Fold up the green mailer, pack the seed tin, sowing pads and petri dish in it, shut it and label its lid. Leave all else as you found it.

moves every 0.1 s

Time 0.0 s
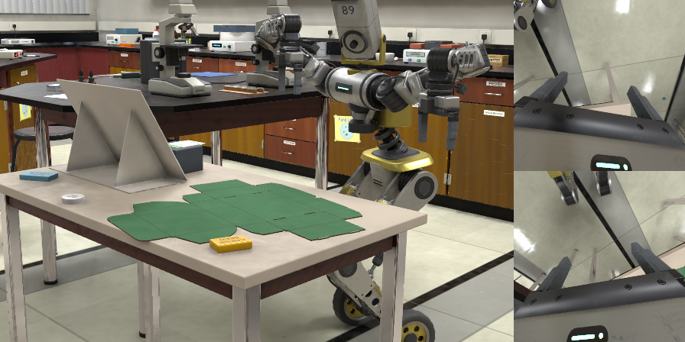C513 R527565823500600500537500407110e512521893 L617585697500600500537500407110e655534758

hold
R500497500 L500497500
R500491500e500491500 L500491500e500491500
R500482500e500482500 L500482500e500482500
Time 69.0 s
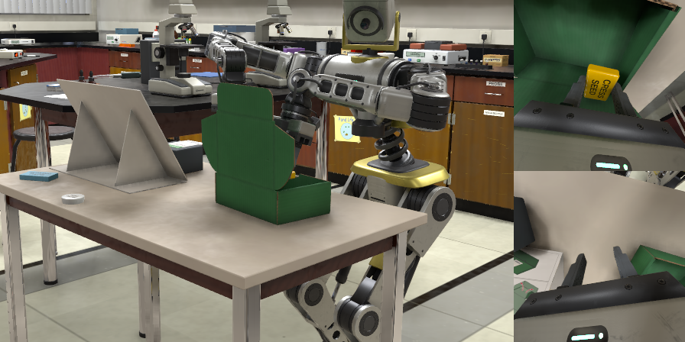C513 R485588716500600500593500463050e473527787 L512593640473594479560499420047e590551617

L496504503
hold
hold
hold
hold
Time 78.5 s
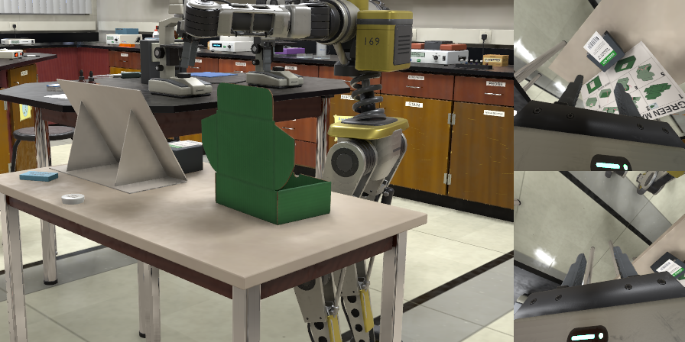C513 R507549845500600500504500400050e567488885 L447540768483598504481500402057e463506697

B569498475
B569498475
L500500501 B568498475
B566499476
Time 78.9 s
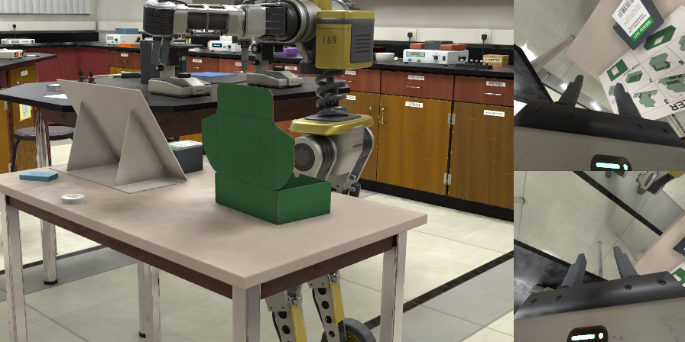C513 R488549867500600500496500400050e551488902 L423540795483598505473500404057e433506723

B562499478
B557499479
B551499481
L501500499 B545499484
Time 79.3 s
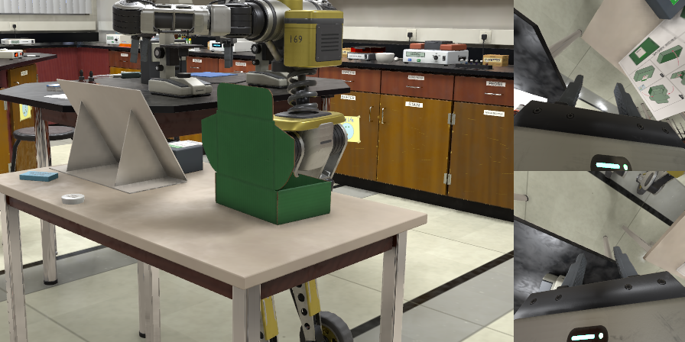C513 R474549886500600500490500401050e539488917 L404540819484599506467500405057e410506746

B537499487
B528500489
L501499499 B519500493
B509500497
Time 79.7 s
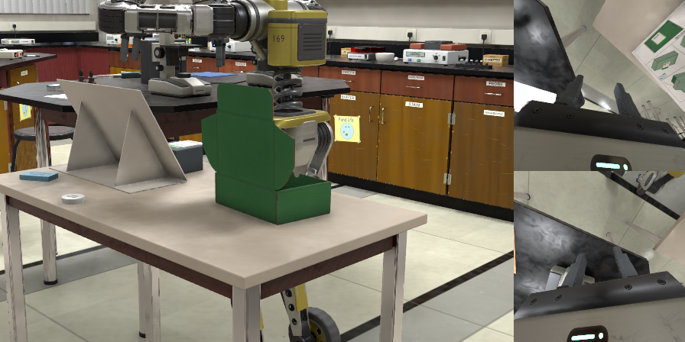C513 R467550897500600500487500401050e533488925 L395541831484599506464500407057e399506758

hold
hold
L483503486500499500500 B500500500
L465507473500499499500
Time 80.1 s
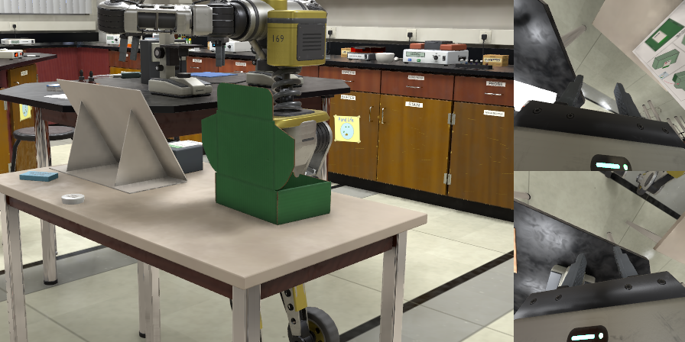C513 R467549897500600500487500401050e533488926 L393541829484598506465500406057e399506756

L458509466500499498500
L459508465499499499500
L460508465499499500500
L461509465
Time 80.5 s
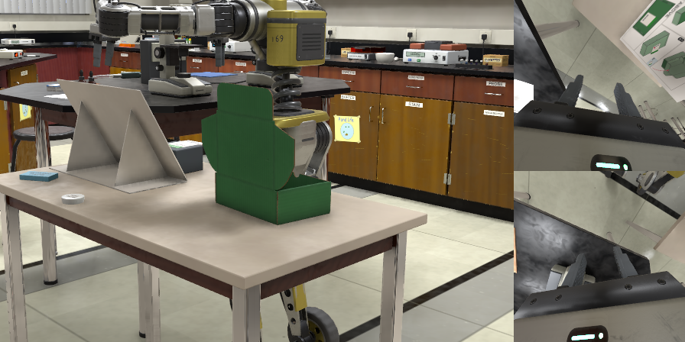C513 R467549897500600500487500401050e533488926 L375544814486599505466500406057e402508744

L462509463500499499500
L463510462
L464511462500499500500
L465511462499499500518
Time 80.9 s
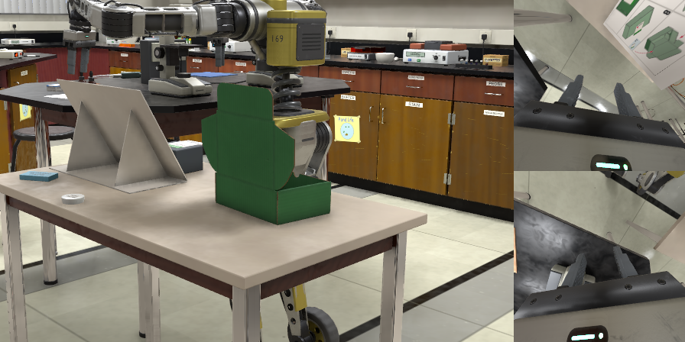C513 R467549897500600500486500401050e533488926 L359549798487599505467501406057e406509737

L467513461
L469514459500499500500
L472516458500499500500
L475518457499499500500
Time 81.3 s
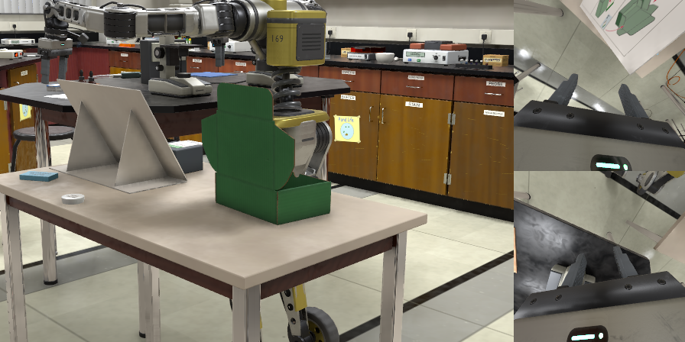C513 R467549897500600500486500401050e533488926 L347554782488599505468501405075e408510733

L479522457499499500500
L483524456500499499500
L488527456500499499500
L493530458499499499500
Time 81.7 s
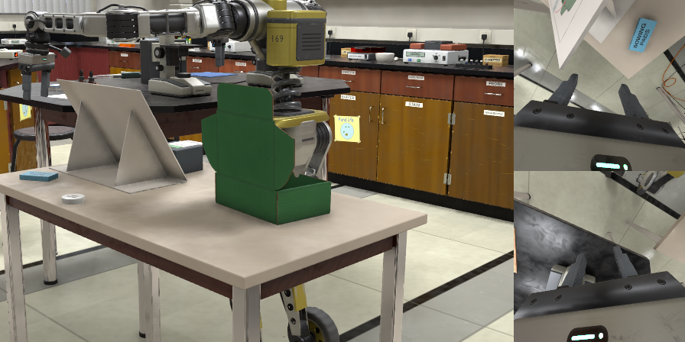C513 R467549897500600500486500401050e533488926 L338566761489599505469501405075e410511730

L498533459499498499500
L503536461
L508538464499499500500
L512540467499499499500
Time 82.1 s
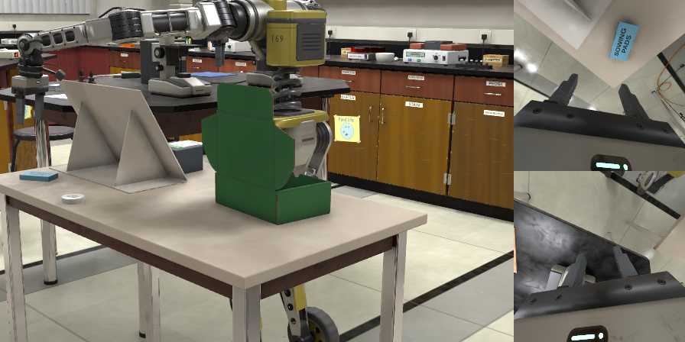C513 R467549897500600500486500401050e533488926 L339581744490599503471500404075e413512726

L515541470
L517541473500499500500
L517540477500499500500
L516536481
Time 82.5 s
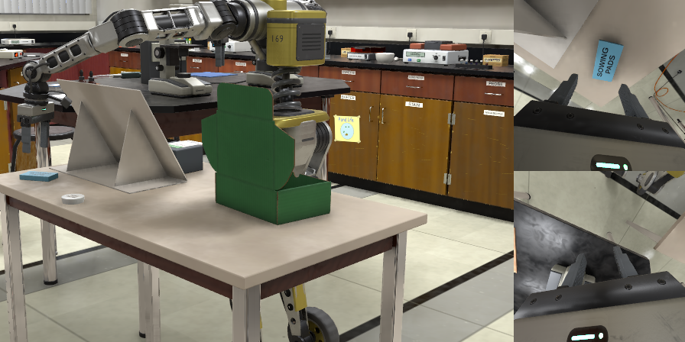C513 R467549897500600500486500401050e533488926 L346599732491600503473500404075e416513723

L511526488
L506514494
L502506498
hold
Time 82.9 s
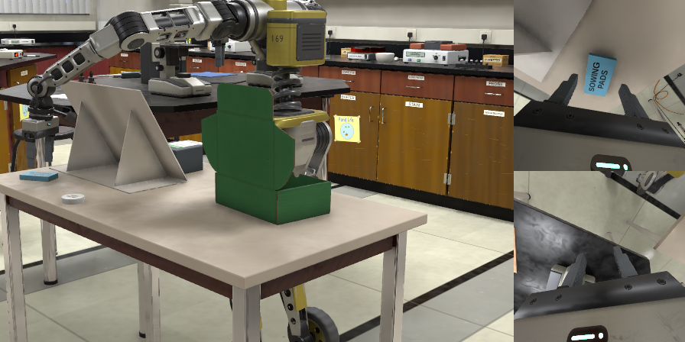C513 R467549897500600500486500401050e533488926 L349606729491600503473500404075e416514723

L500501500
hold
L500500500
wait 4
L499499501
hold
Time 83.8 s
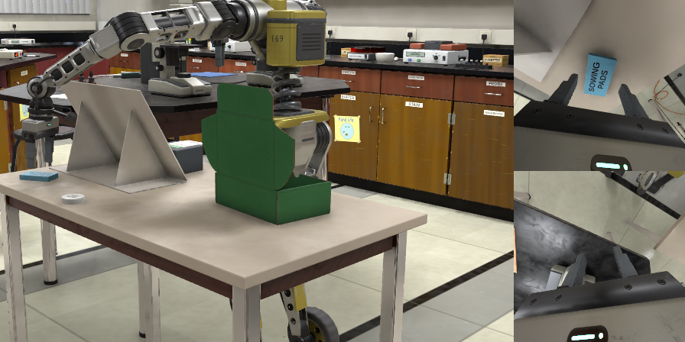C513 R467549897500600500486500401050e533488926 L349607729491600503473500404075e416514723

hold
hold
L499508500500499500496
L498517501
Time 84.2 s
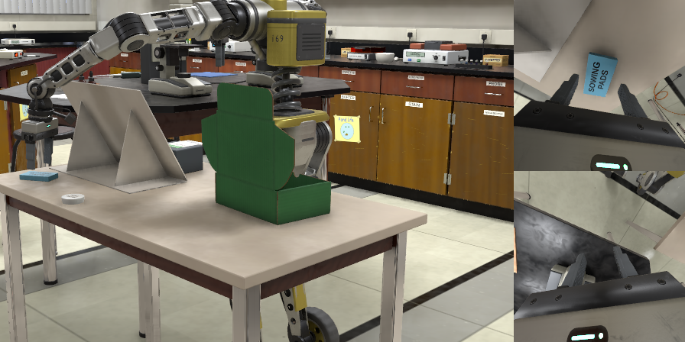C513 R467549897500600500487500401050e533488926 L349608729491600503473500404073e415515724

L498521502500499499496
L498518502500498500500
L499511501500499500497
hold
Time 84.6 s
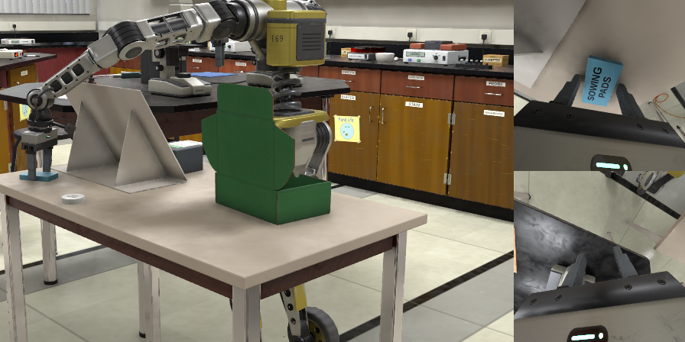C513 R467549897500600500486500401050e533488926 L348615730492600503475500403066e413521728

hold
L500500501500500500496
hold
L500500500500500500496
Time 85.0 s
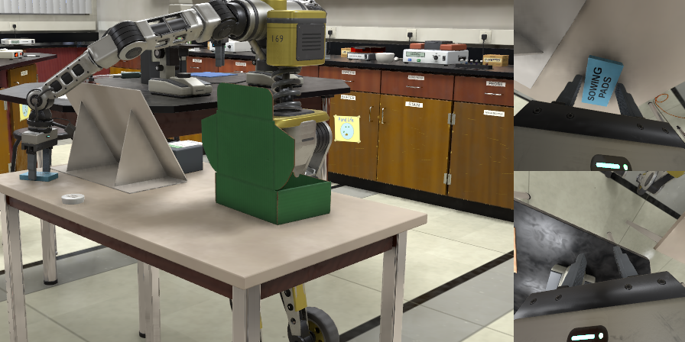C513 R467549897500600500486500401050e533488926 L348615730492600503475500403058e413521728

hold
L500500500500500500496
hold
L500500500500500500496
hold
hold
L500500500500500500496
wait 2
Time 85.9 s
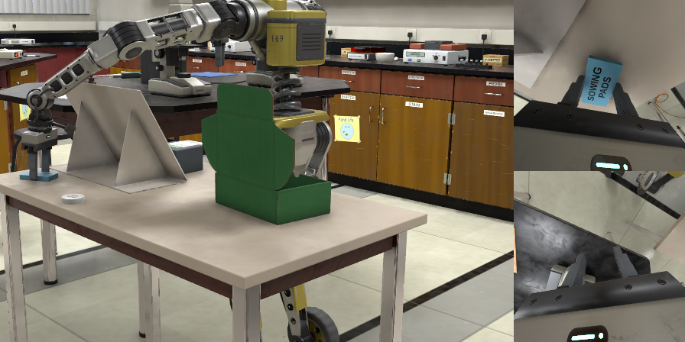C513 R467549897500600500486500401050e533488926 L348615730492600503475500403052e413521728

L499483500
L499465502
L500454506500502500500
L500452512500503500500
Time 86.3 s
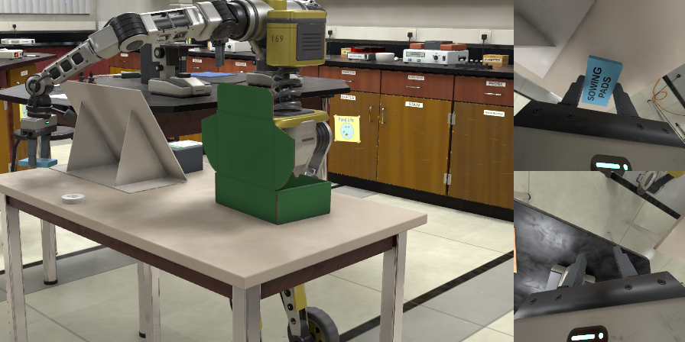C513 R467549897500600500486500401050e533488926 L348605730492600503475500403052e416514723

L499451514500504500500
L498450515500504500500
L498450515500504500500
L497450514500504500500
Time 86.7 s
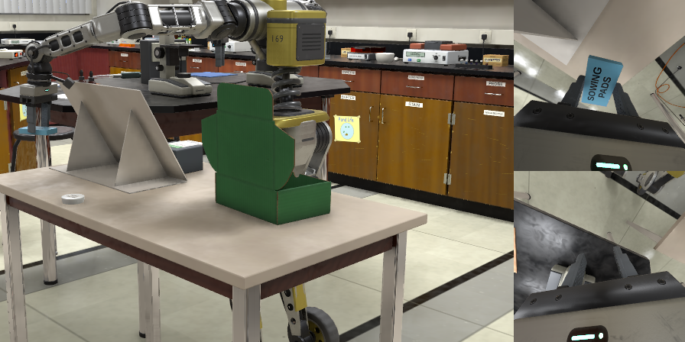C513 R467549897500600500486500401050e533488926 L347584737491600503469500405052e420507719

L497451515500503499500
L498451516500503499500
L500452518500504500500
L502453520500504500500
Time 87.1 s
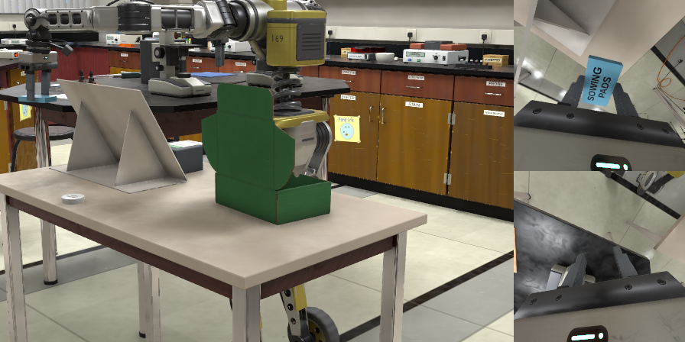C513 R467549897500600500486500401050e533488926 L347560744492600503463500407052e419506719

L506456524500505500500
L511460528500505500500
L519469534500505500500
L525480539500505500500
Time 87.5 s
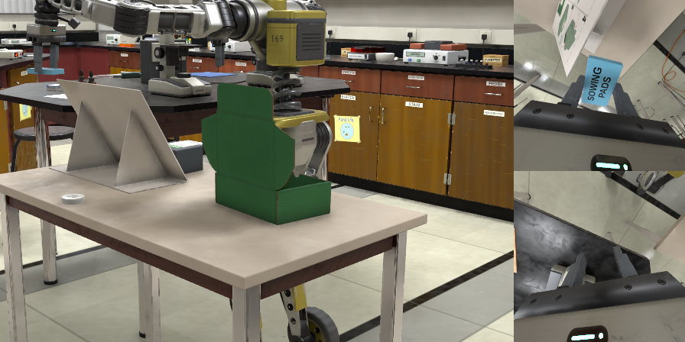C513 R467549897500600500486500401050e533488926 L351542756492600504457500410052e417506721

L529492540500504499500
L532501540501503499500
L533507540
L533509540
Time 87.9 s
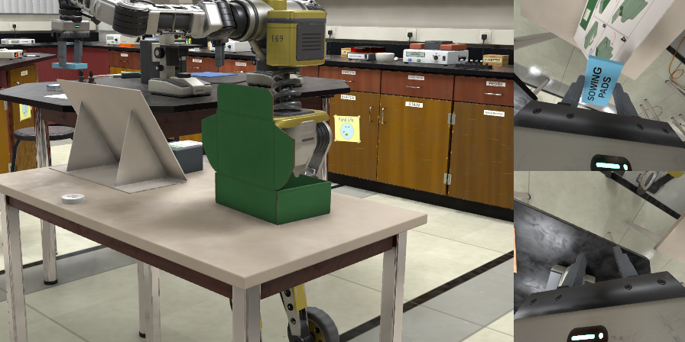C513 R467549897500600500486500401050e533488926 L364541774492600504453500412052e417506721

L532510540
L530509538
L519506523
L507502508500501500500
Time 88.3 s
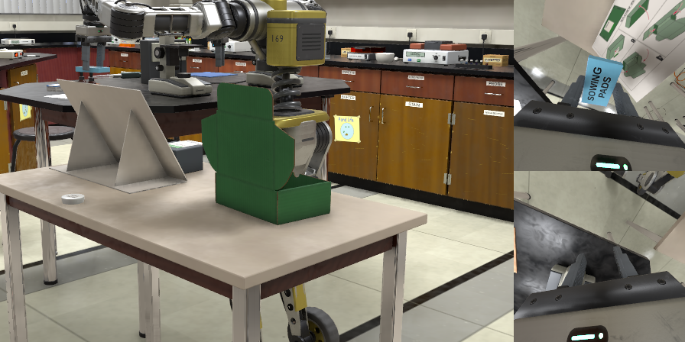C513 R467549897500600500486500401050e533488926 L376545789492600504453500412052e414509725

hold
hold
hold
B496500503
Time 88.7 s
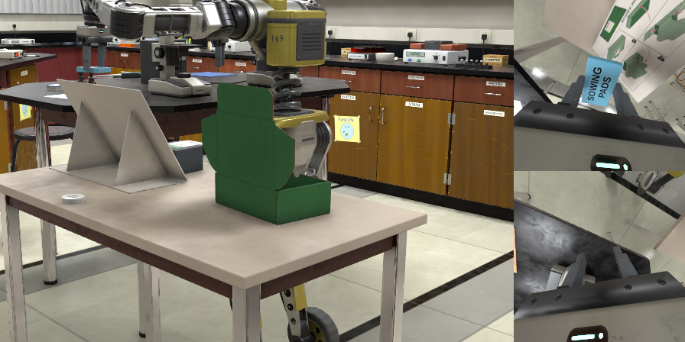C513 R467549897500600500487500401050e533488926 L376545789492600504452500412052e414509725

B488500509
B479500515
B470499521
B462499526
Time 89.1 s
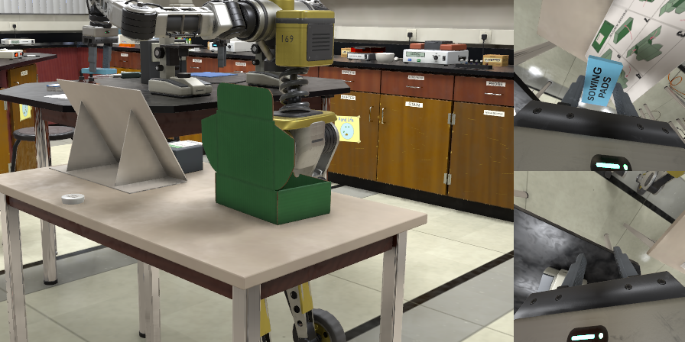C513 R469549889500600500491500400050e534488921 L383545778492600504455500410052e423509715

L501500499 B454499532
R500499499 B448499536
B443498541
L500499499 B438497544
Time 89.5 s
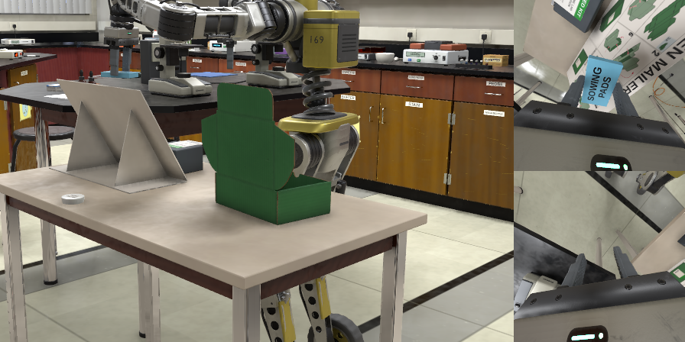C513 R479549867500600500503500400050e538488908 L407545745491600503467500406052e451508692

B434497546
L501499499 B432497548
B430497550
B429496550
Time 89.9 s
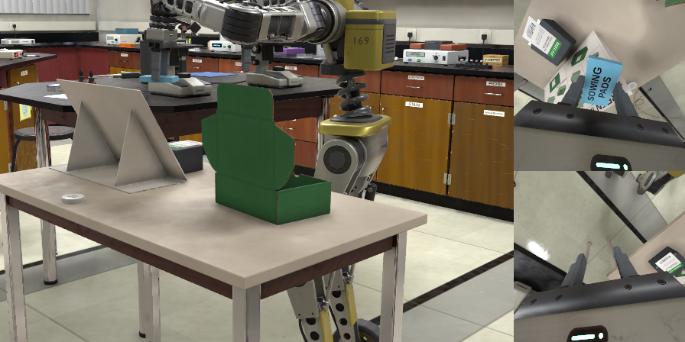C513 R492549845500600500516500401050e546488892 L436545715491600502479500402052e491508665

B430497549
B433497548
B436497546
B439497543
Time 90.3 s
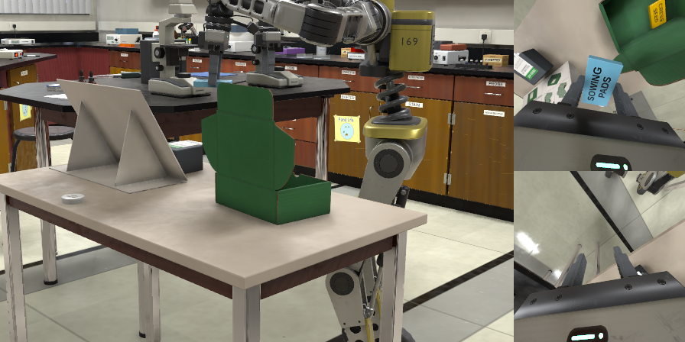C513 R509549822500600500530500405050e557488877 L474545686491600501494500400052e535508644

B444498539
B450499535
R499501500 B457499531
B464499526
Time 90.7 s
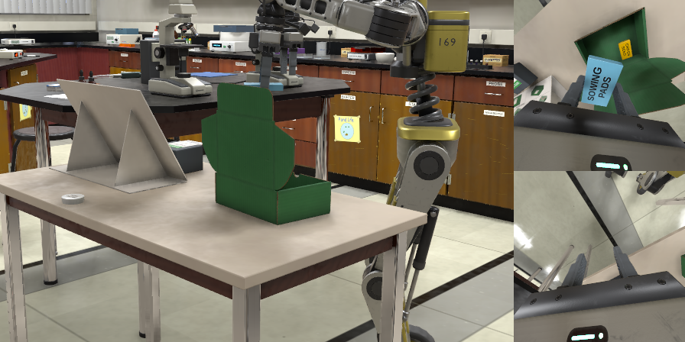C513 R526549806500600500541500409050e566488866 L507545666491600499506500400052e570508633

L499500501 B472499520
B480500514
R499501501 L498500502 B489500507
hold
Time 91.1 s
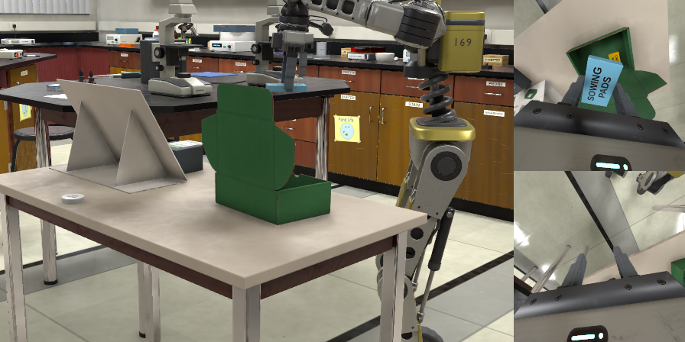C513 R532549802500600500544500410050e570488863 L518545661491600499509500400052e584509630

hold
hold
hold
R501499500
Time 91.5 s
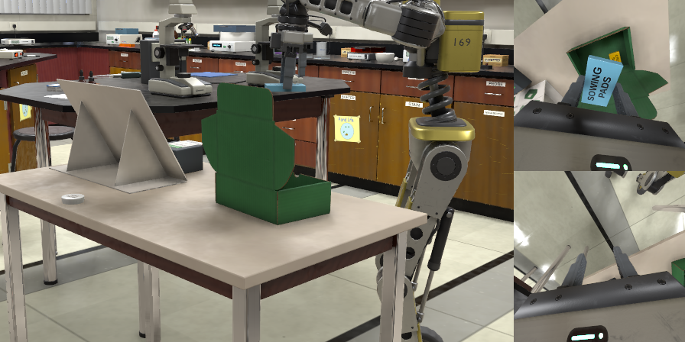C513 R532549802500600500544500410050e570488863 L517545662491600499509500400052e584509630

L500500500
hold
hold
L495519500500497500500
L489538501500495500500
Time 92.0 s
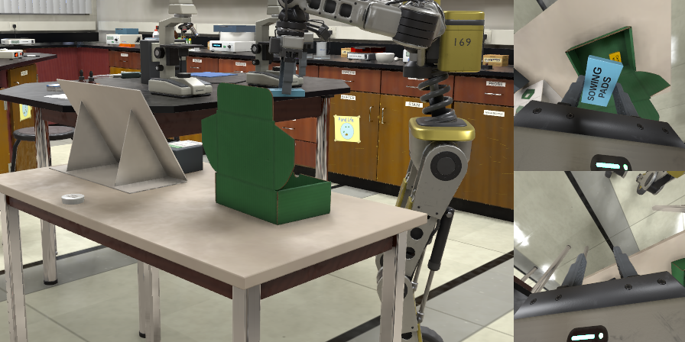C513 R532549802500600500544500410050e571488863 L516550662491600499512500401052e584509630

L487546501500494500500
L487545500500493500500
L488544500500493500500
L488544501500494501500
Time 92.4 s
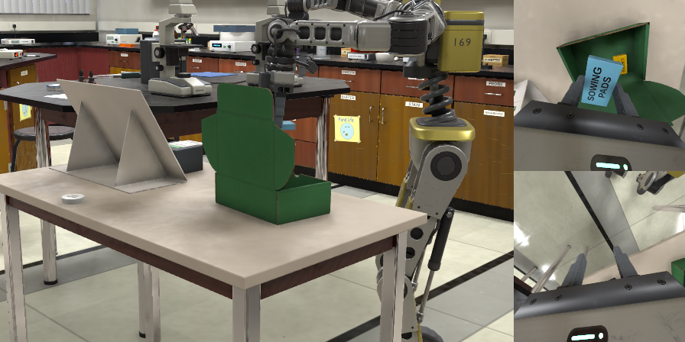C513 R532549802500600500544500410050e571488863 L511568662492600498520500402052e580514631

L487544501500494501500
L488544500500494500500
L488541500500494500500
L490537501500494500500
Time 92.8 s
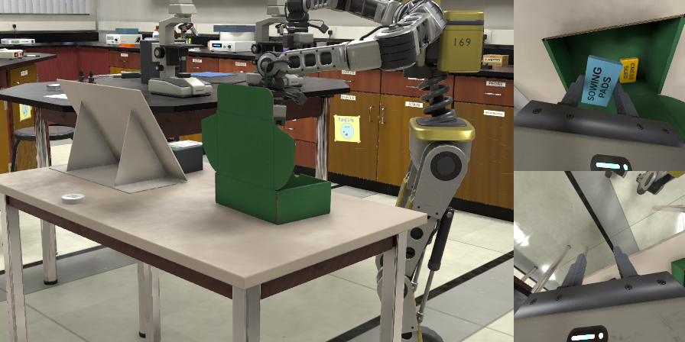C513 R532549802500600500544500410050e571488863 L505589662492600497530500405052e575521635

L493525501
L497514500500498501500
L499506500
hold
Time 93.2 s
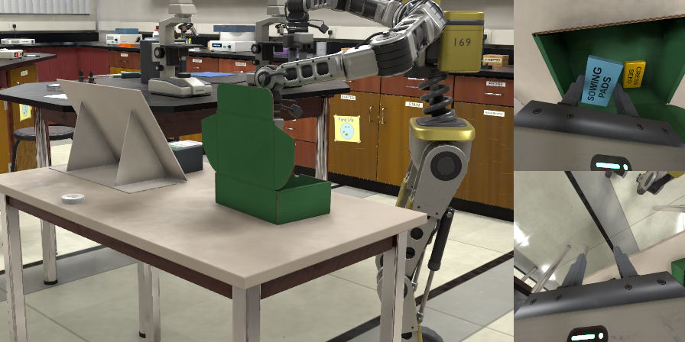C513 R532549802500600500544500410050e571488863 L503594662492600497533500406052e573524636

hold
hold
L500517500
L500534500
L501542500e494513507
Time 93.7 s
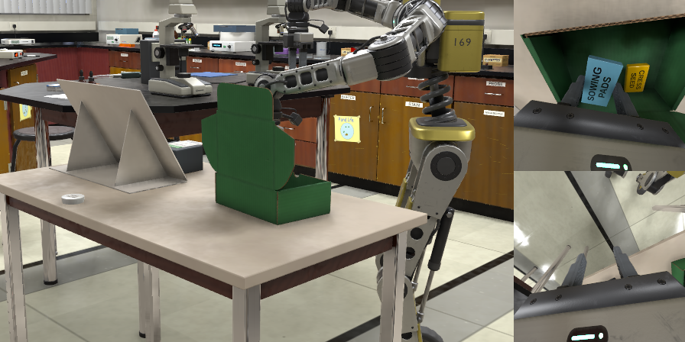C513 R532549802500600500544500410050e571488863 L503602662492600497533500406052e572527637

L500538500
L500528500
L501517500
L500507500
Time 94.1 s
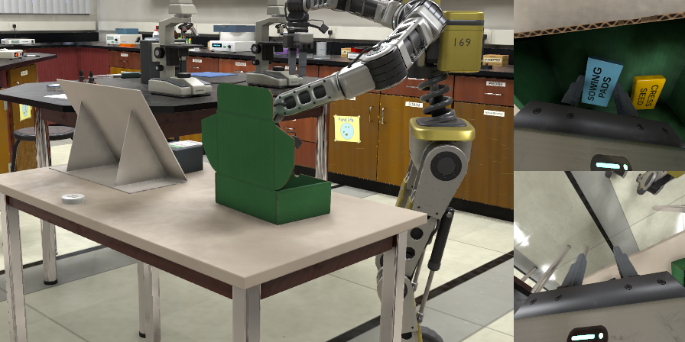C513 R532549802500600500544500410050e571488863 L503614662492600497533500406052e570531640

L500502500
hold
hold
L500501500500500500510
hold
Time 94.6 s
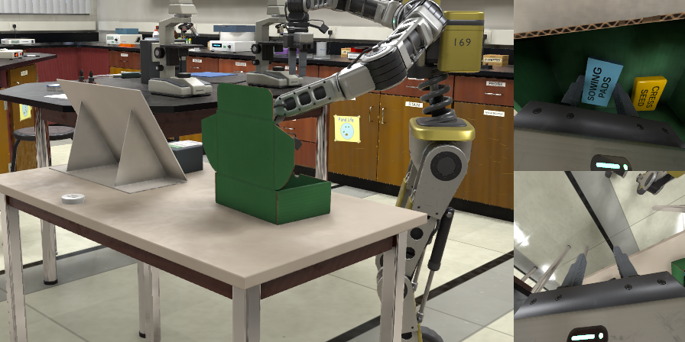C513 R532549802500600500544500410050e571488863 L503614662492600497533500406056e570532640

hold
hold
L500489500
L500469500
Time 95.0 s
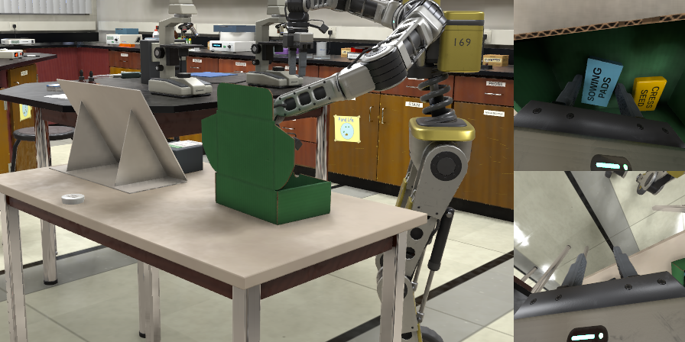C513 R532549802500600500544500410050e571488863 L504614662492600497533500406062e571531640

L499455500
L500451500
L502451500500498500500
L505450500499495500500
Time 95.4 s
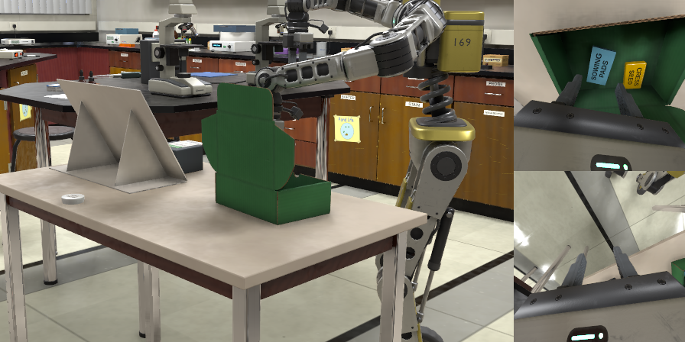C513 R532549802500600500544500410050e571488863 L504593662491600497534500406062e574523636

L509450499499492500500
L511451499500489501500
L512451499500488501517
L512450499499489501500
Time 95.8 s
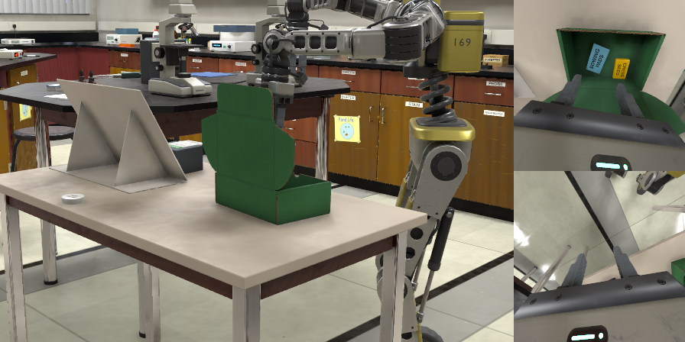C513 R532549802500600500544500410050e571488863 L508571662490599495548500412077e578516632

L511450499499489501500
L511450500499489501500
L512450499499489501500
L512450499500489501500
